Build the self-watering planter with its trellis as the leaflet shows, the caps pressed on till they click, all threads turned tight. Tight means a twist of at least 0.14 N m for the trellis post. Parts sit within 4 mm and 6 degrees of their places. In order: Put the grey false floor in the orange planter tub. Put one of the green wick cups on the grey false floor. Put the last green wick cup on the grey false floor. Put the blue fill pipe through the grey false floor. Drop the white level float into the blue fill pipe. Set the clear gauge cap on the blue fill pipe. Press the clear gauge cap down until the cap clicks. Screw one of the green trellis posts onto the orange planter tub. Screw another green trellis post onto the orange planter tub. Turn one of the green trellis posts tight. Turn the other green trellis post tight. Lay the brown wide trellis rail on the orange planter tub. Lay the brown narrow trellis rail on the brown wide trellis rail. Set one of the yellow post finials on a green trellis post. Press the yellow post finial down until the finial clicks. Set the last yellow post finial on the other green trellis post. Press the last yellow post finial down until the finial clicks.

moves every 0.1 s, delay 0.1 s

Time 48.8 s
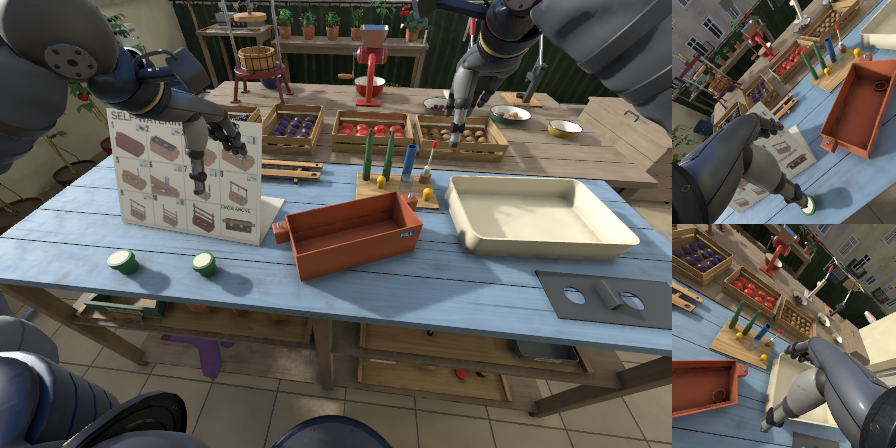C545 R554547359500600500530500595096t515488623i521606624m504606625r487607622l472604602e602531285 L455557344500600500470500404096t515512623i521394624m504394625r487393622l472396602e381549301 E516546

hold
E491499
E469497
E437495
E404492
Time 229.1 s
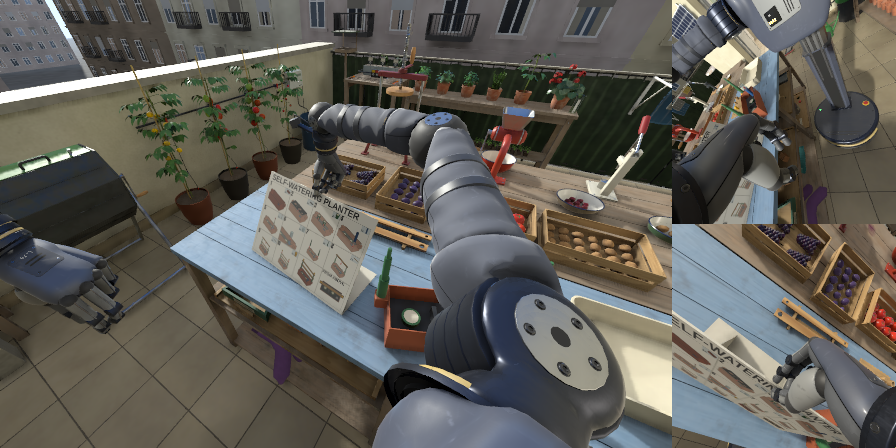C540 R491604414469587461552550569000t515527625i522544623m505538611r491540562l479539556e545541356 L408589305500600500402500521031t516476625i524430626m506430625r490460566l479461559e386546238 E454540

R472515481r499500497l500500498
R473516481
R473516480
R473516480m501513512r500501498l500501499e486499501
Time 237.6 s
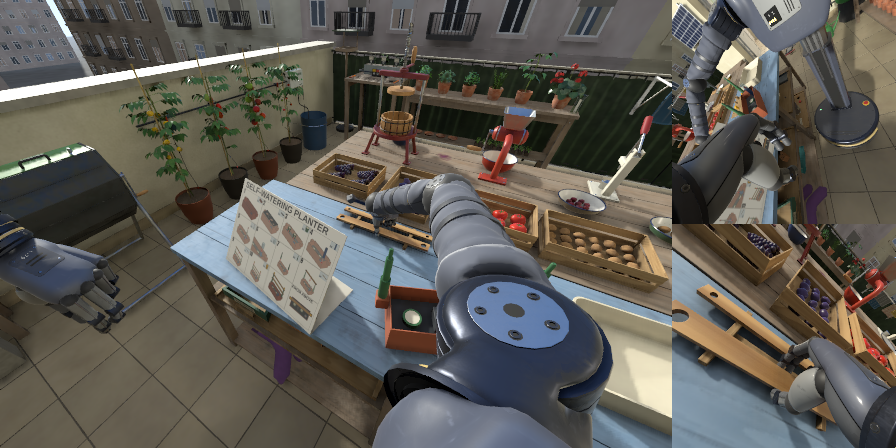C540 R547661435501600500553500585029t515525625i524569626m506570625r490541562l479540556e558567352 L408590305500600500402500521031t516476625i524430626m506430625r490460566l479461559e386546237 E454540

R501472499500485500500
R501471498500482500500r500501497l500501498
R500471498500481501500e527482491
R500471497500481501500
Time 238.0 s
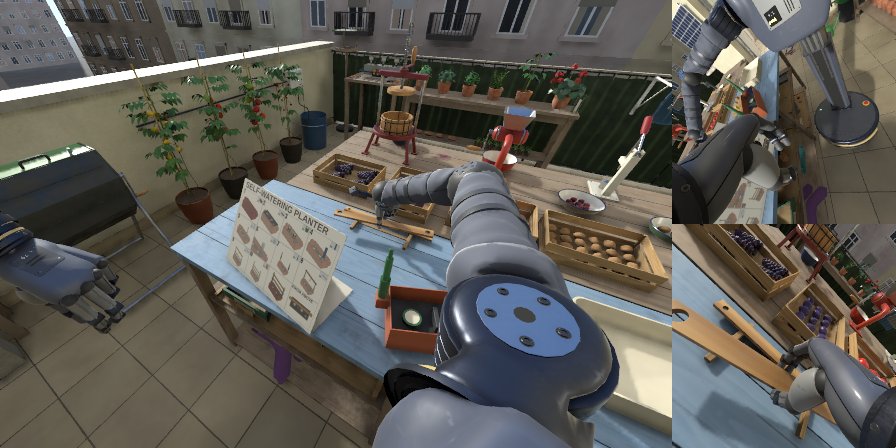C540 R547650435501600500535499594029t515525625i524569625m506569625r491541559l479540553e569560349 L408590305500600500402500521031t516476625i524430626m506430625r490460566l479461559e386546237 E454540

R501472496500481500500t502514497r499501498l500501498
R502472495500481500500
R502471494499481500500
R502472493499481500500
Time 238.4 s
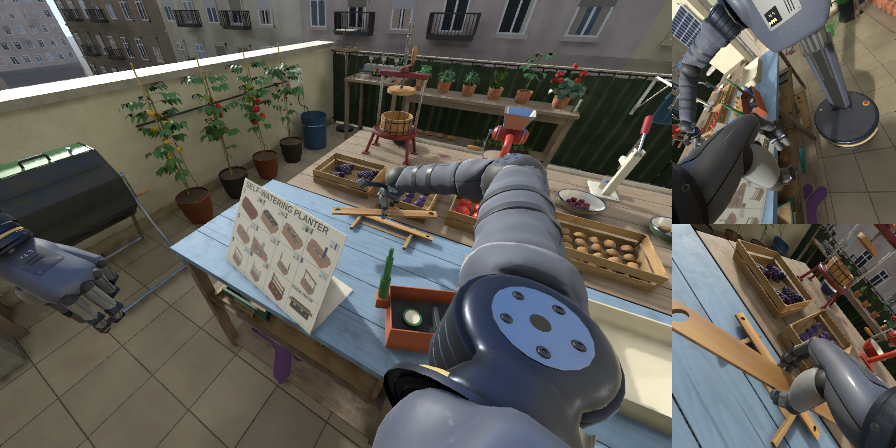C540 R548637433501600501507499600029t515525625i524569625m506569625r490542556l478541551e580554344 L408590305500600500402500521031t516476625i524430626m506430625r490460566l479461559e386546237 E454540

R502472493500481500500
R502473492500481500500
R502473490500480500500
R503473489500480500500
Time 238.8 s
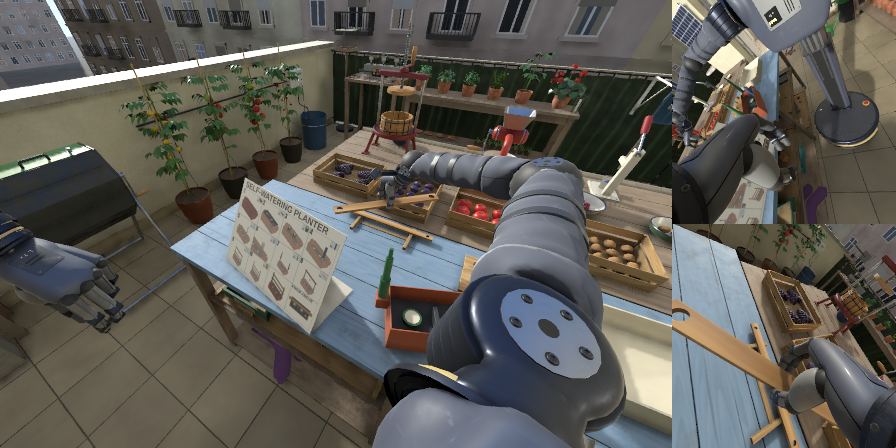C540 R548625430501600500478500598029t515525625i524569625m506569625r490542556l478542551e589553338 L408590305500600500402500521031t516476625i524430626m506430625r490460566l479461559e386546237 E454540

R504474488499481500500
R504475487499481500500
R505476486500481500500
R505476485500481500500
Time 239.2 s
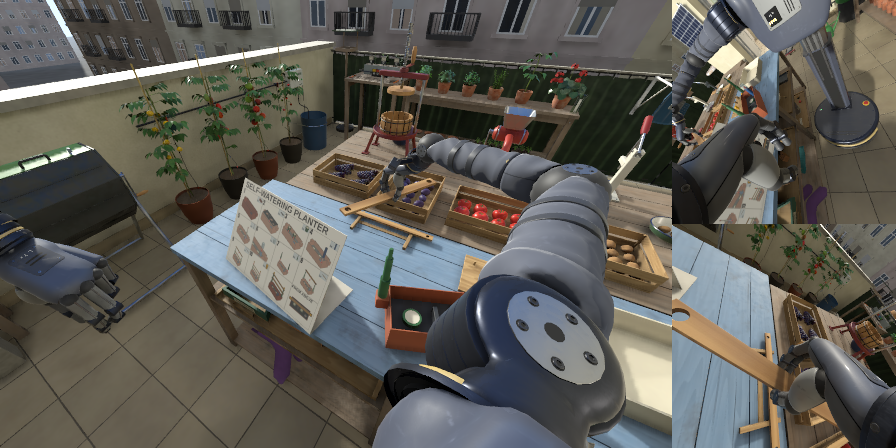C540 R550613425500600500451500587029t515525625i524569625m506569625r490542556l478542551e594554333 L408590305500600500402500521031t516476625i524430626m506430625r490460566l479461559e386546237 E454540

R505476484500481500500
R505478483500481500500
R506479482499481500500
R507479481499481500500
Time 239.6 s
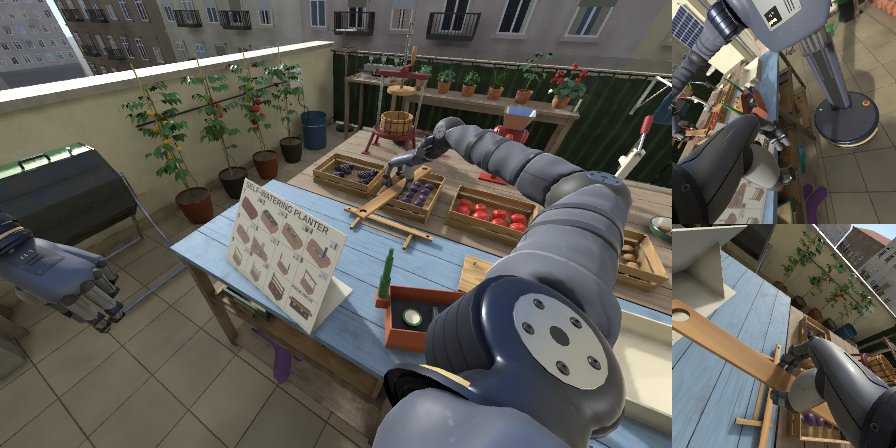C540 R552603418500600501428500569029t515525625i524569625m506569625r490542556l478542551e598555329 L408590305500600500402500521031t516476625i524430626m506430625r490460566l479461559e386546237 E454540

R506481480500481500500
R506482479500481500500e502507496
R507483478499481500500e502506498
R507484477499481500500
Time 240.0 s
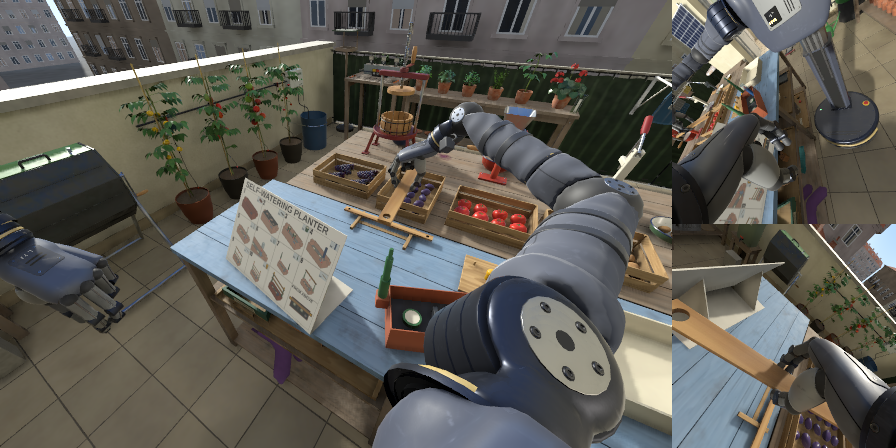C540 R555594409500600501411500545029t515525625i524569625m506569625r490542556l478542551e600557326 L408590305500600500402500521031t516476625i524430626m506430625r490460566l479461559e386546237 E454540

R508486476499481500500
R508486476499481500500
R508487476499481500500
R508488476500481500500
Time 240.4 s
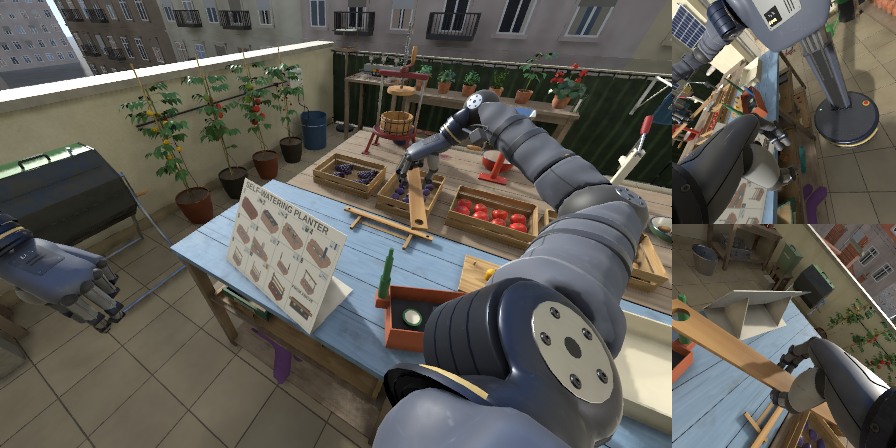C540 R558588398500600500401500517029t515525625i524569625m506569625r490542556l478542551e602558324 L408590305500600500402500521031t516476625i524430626m506430625r490460566l479461559e386546237 E454540

R508489475500481500500
R508490474499482500500
R508490475499482499500
R508491475499481499500
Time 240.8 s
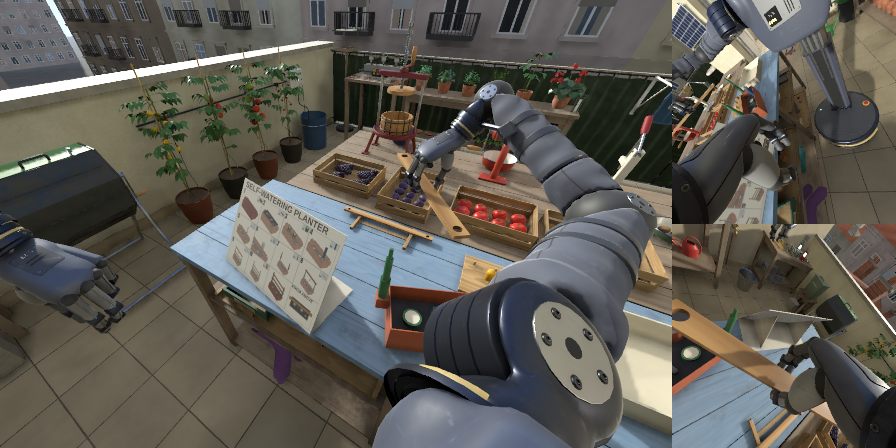C540 R561583387500600500401500488029t515525625i524569625m506569625r490542556l478542551e603559322 L408590305500600500402500521031t516476625i524430626m506430625r490460566l479461559e386546237 E454540

R508491474499481500500
R508492474500481500500
R509492474500481500500e505497494
R509493474499482500500e508489490
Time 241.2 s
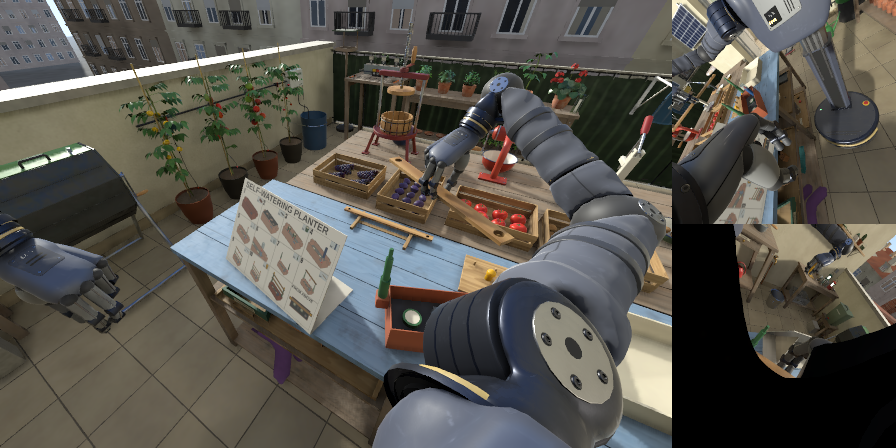C540 R565579376500600501408500460029t515525625i524569625m506569625r490542556l478542551e605559319 L408590305500600500402500521031t516476625i524430626m506430625r490460566l479461559e386546237 E454540

R508495475499483499500e510481488
R507496475499483499500e510476485 Le500500499
R508496474499482500500e509474483
R508498473500481500500e509474481
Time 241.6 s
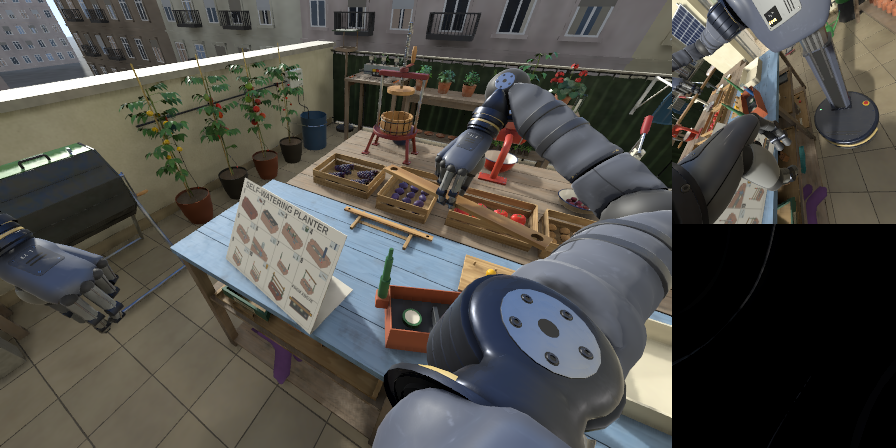C540 R568577364501600500423501436029t515525625i524569625m506569625r490542556l478542551e609552314 L408590305500600500402500521031t516476625i524430626m506430625r490460566l479461559e386546237 E454540

R508501473500481500500e507474482
R509504473499481500500e506476481
R509508474499482500500e505478481
R507513478499482500500e503481485
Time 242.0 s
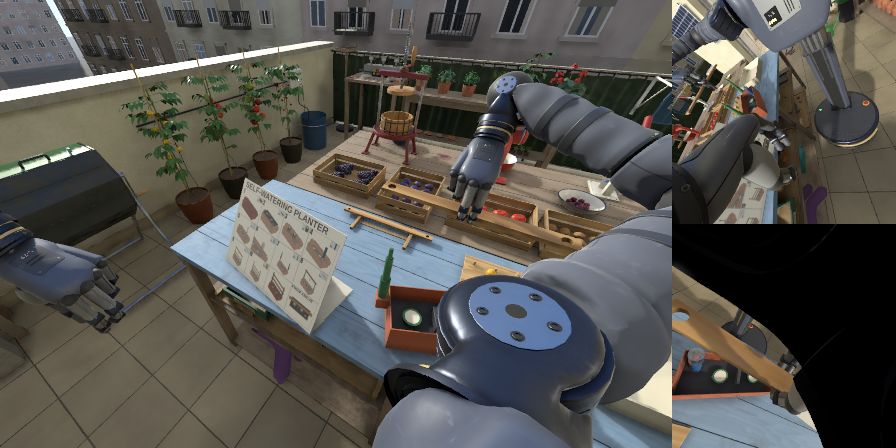C540 R572577352501600500445501417029t515525625i524569625m506569625r490542556l478542551e612541305 L408590305500600500402500521031t516476625i524430626m506430625r490460566l479461559e386546237 E454540

R506518481500481500500e500481489
R504522486500481500500e498483494
R503524491499482500500e496487501
R501522496499486500500e496491505
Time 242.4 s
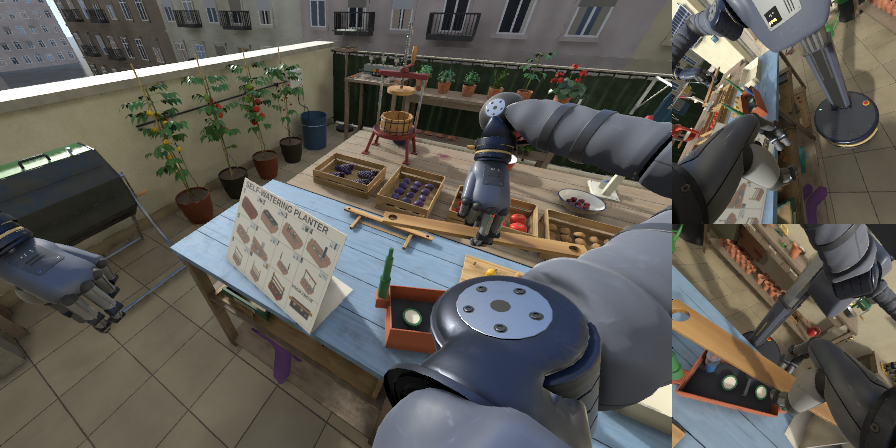C540 R574585344501600501471501404029t515525625i524569625m506569625r490542556l478542551e612532300 L408589305500600500402500521031t516476625i524430626m506430625r490460566l479461559e386546237 E454540

R501518499500492500500e497494504
R501512500e497494503
R500507499e497494502
R500503499e498496501
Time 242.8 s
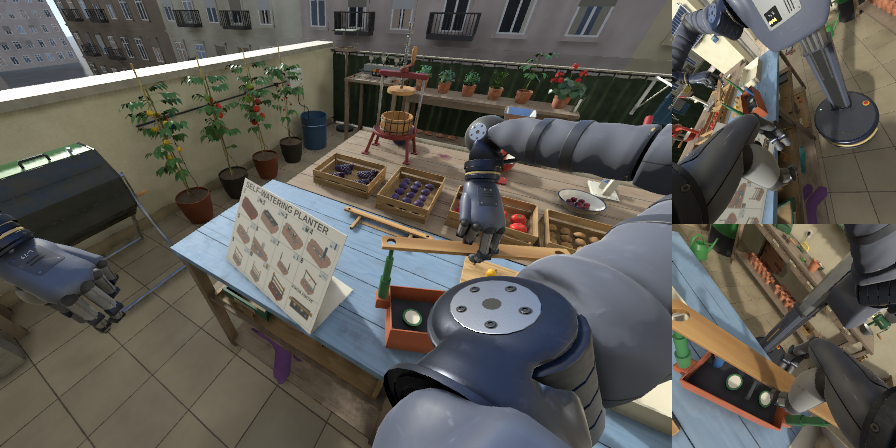C540 R575593343501600500485500401029t515525625i524569625m506569625r490542556l478542551e611529302 L408590305500600500402500521031t516476625i524430626m506430625r490460566l479461559e386546237 E454540

hold
hold
hold
hold
R502505501500500501500
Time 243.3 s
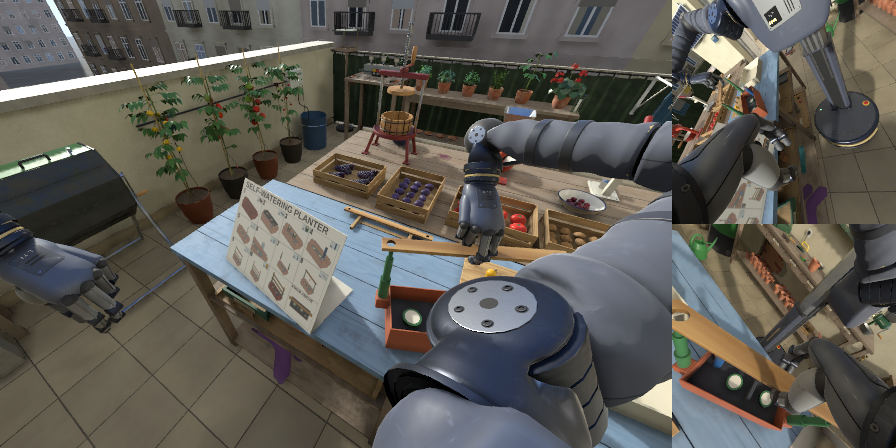C540 R575594343501600500484500401029t515525625i524569625m506569625r490542556l478542551e610528302 L408590305500600500402500521031t516476625i524430626m506430625r490460566l479461559e386546237 E454540

R503510502
R502514501
R501515500
R500515500
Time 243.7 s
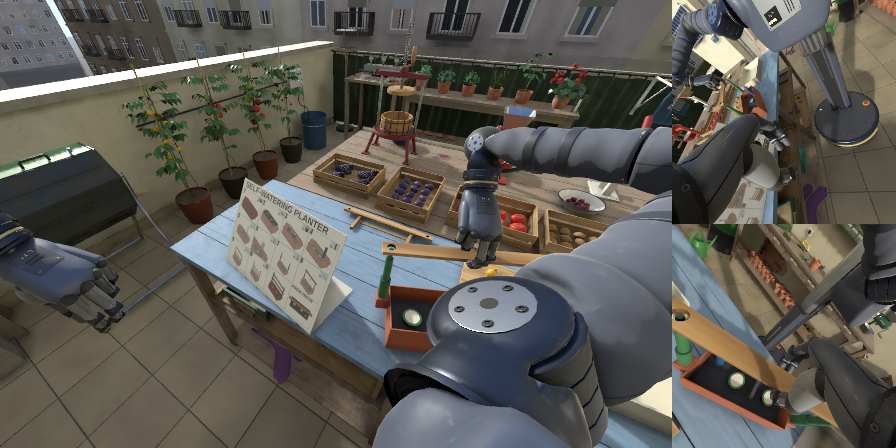C540 R576599343500600500484500401029t515525625i524569625m506569625r490542556l478542551e610529303 L408590305500600500402500521031t516476625i524430626m506430625r490460566l479461559e386546237 E454540

R500513500
R500508500
hold
hold
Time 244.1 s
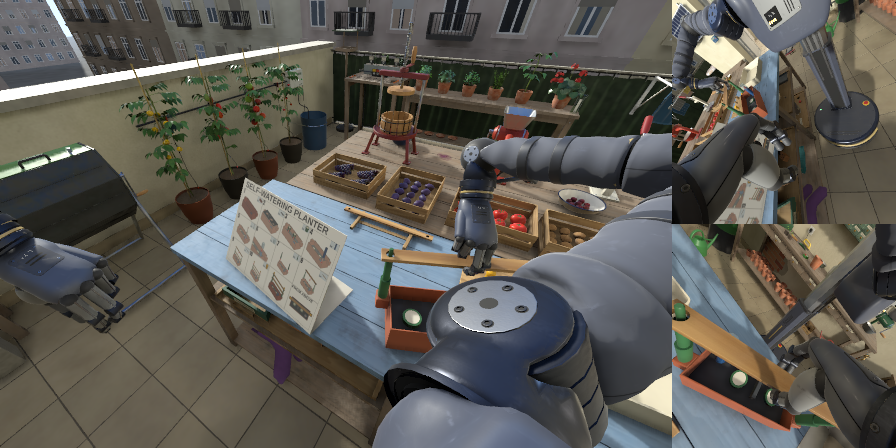C540 R576604343500600500485500401029t515525625i524569625m506569625r490542556l478542551e610530304 L408590305500600500402500521031t516476625i524430626m506430625r490460566l479461559e386546237 E454540

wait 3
R499501499
R499503499
R500504499
R500505500
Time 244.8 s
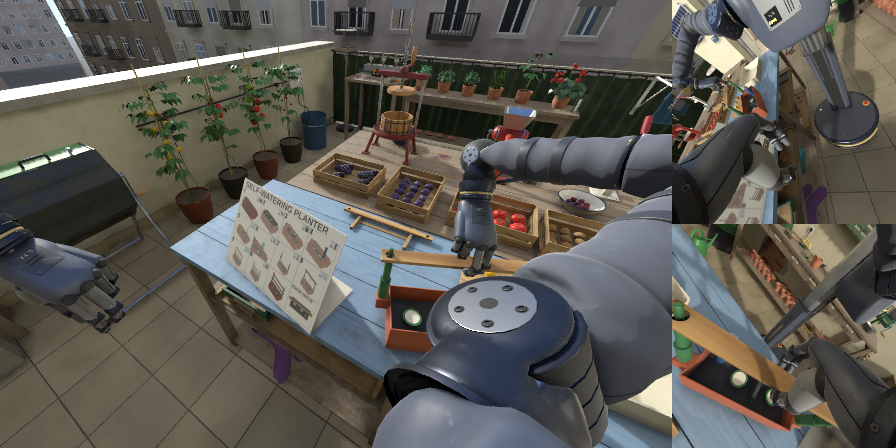C540 R576604343500600500484500401029t515525625i524569625m506569625r490542556l478542551e610530304 L408590305500600500402500521031t516476625i524430626m506430625r490460566l479461559e386546237 E454540

R500505500
R500503500
hold
hold
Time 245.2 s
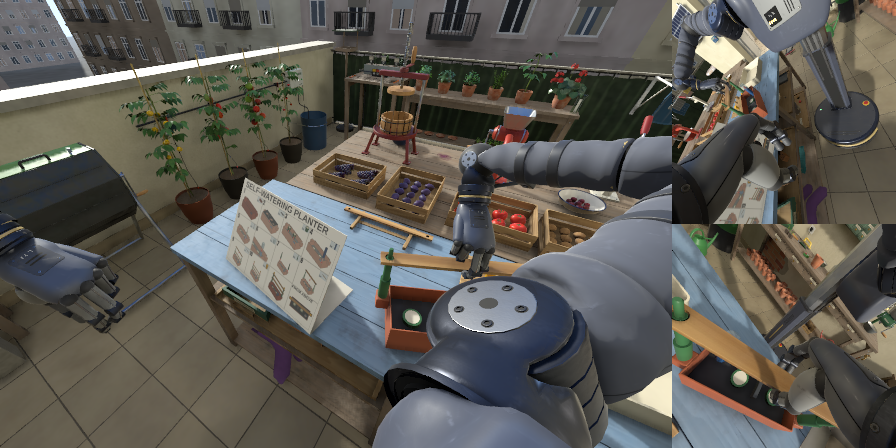C540 R576606343500600500485500401029t515525625i524569625m506569625r490542556l478542551e610530305 L408590305500600500402500521031t516476625i524430626m506430625r490460566l479461559e386546237 E454540

R500509499501500501500
R501519499
R501522499501500500500
R500523500
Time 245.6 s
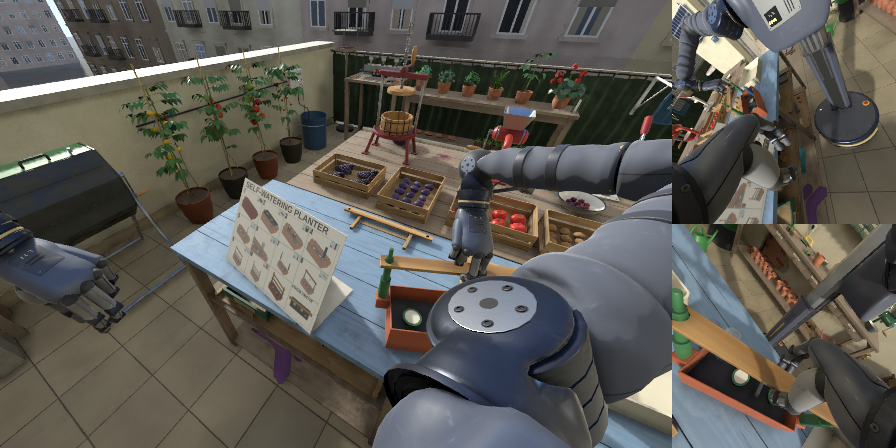C540 R576611343499600501484501401029t515525625i524569625m506569625r490542556l478542551e610531306 L408590305500600500402500521031t516476625i524430626m506430625r490460566l479461559e386546237 E454540

R500522500501500500500
R501520499
R500516499
R500511500
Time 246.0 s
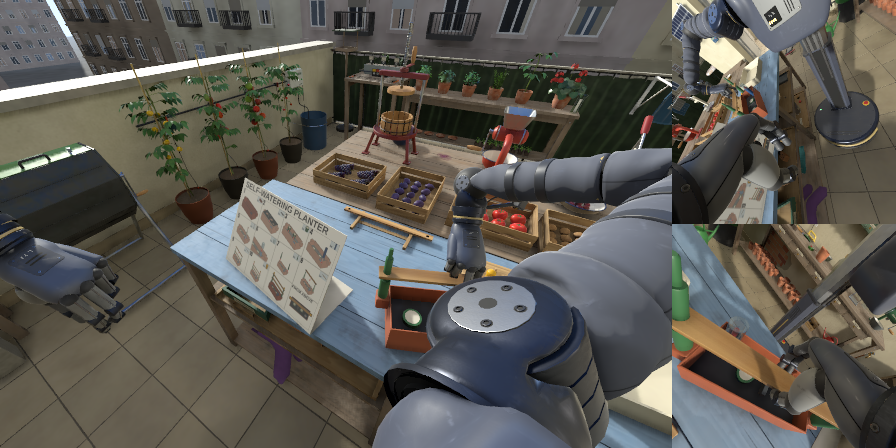C540 R576621343499600502484502401029t515525625i524569625m506569625r490542556l478542551e609533309 L408590305500600500402500521031t516476625i524430626m506430625r490460566l479461559e386546237 E454540

R500505500
hold
hold
Rt500507498i499497499m500497499
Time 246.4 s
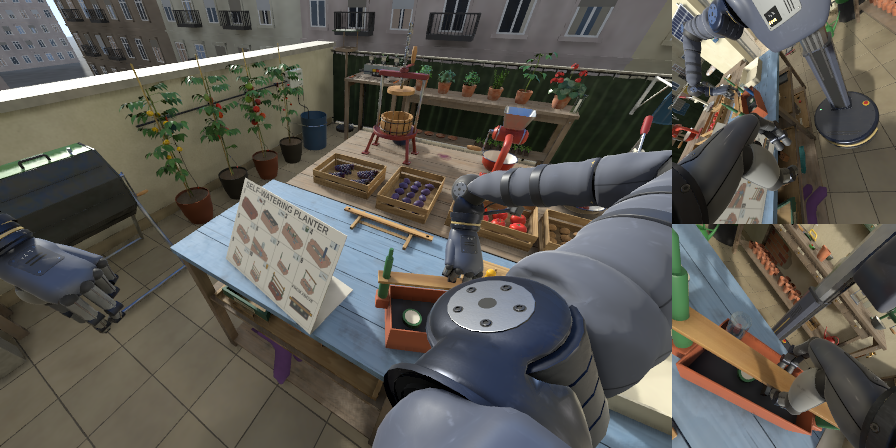C540 R576624343499600502484502401029t515525625i524569625m506569625r490542556l478542551e609534310 L408590305500600500402500521031t516476625i524430626m506430625r490460566l479461559e386546237 E454540

Rt500501500i500500501m500499500
Rt500499500i500501500m500502500
Rt500497500i500503500m500503500
Rt500497500i500504500m500504500
Rt500493500i500507500m500507500r500499502l500499501
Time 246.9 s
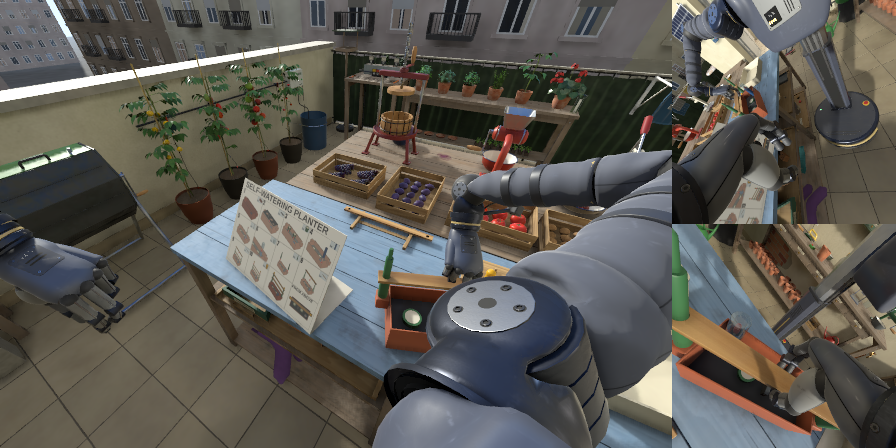C540 R576624343499600502484502401034t515522625i524571626m506571625r490542556l478542551e609534310 L408590305500600500402500521031t516476625i524430626m506430625r490460566l479461559e386546237 E454540

Rm500505500r500499506l501497503
Rt500496500r500499505l501498505
Rt500499500
Rr500500502l500500502
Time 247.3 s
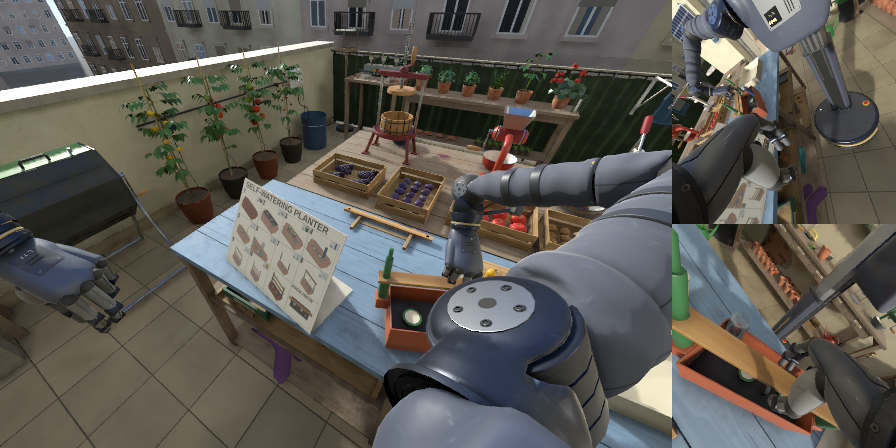C540 R576624343499600502484502401046t515516625i524577626m506577625r490541561l479539554e609534310 L408590305500600500402500521031t516476625i524430626m506430625r490460566l479461559e386546237 E454540

Rr500500502l500501503
Rr500500502l500500504
R500495500r500500502l500500502
R500486500r500500502l500500501
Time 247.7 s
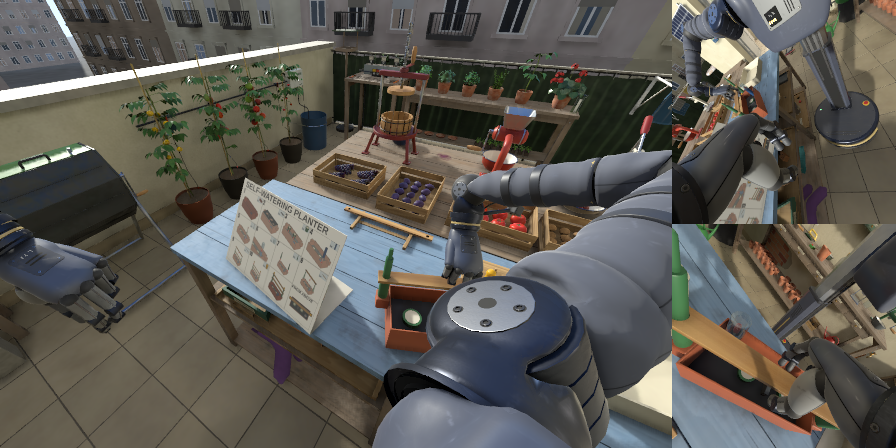C540 R576624343499600502484502401047t515516625i524578626m506577625r490541563l478539558e609534310 L408590305500600500402500521031t516476625i524430626m506430625r490460566l479461559e386546237 E454540

R500472499r500500502
R500459499
R500451499
R500448499
